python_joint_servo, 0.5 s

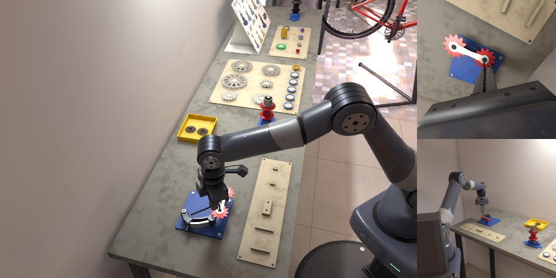R joints 30 49 57 -1 73 -25, 551 -292 101, 0 -1 -100, 10 100 -1, 3. Torso joints 512. Base. Camera 838 255 929, -34 -66 -67, -87 49 -4
arm.servo_j([0.531, 0.857, 1.002, -0.014, 1.277, -0.429])
arm.gripper.move(0.003)
torso.move(0.512)
base.move(0.000, 0.000, 0.000)

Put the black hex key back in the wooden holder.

arm.servo_j([0.532, 0.854, 0.999, -0.006, 1.285, -0.512])
arm.gripper.move(0.000)
